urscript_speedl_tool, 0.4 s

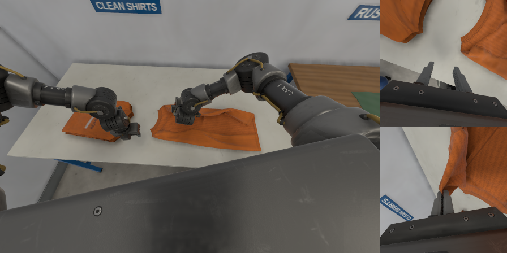R -70 609 467, -23 60 77, -6 78 -63, 3. L -291 625 282, -7 98 16, 99 5 10, 48. Base. Head -12 62. Camera 767, 0 88 47, 100 0 0

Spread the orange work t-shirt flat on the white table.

speedl(in_tool([0.033, -0.145, 0.055, -0.19, 0.19, 0.11]), a=5) # right
rq_move(255) # right
speedl(in_tool([0.000, 0.000, 0.000, 0.00, 0.00, 0.00]), a=5) # left
rq_move(144) # left
set_base([0.000, 0.000, 0.000])
set_head([0.00, 0.00])
